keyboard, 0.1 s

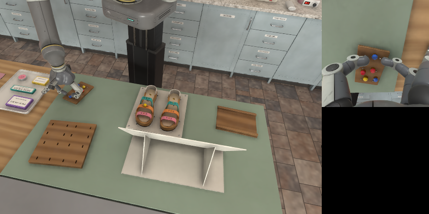R -431 817 787, 0 100 0, -96 0 27, 27, tips 0 -27 158, 30 125 157, 0 24 160, -30 122 160. Base. Camera 847, 4 75 66, 100 -6 0

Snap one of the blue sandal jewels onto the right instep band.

> d1 f2
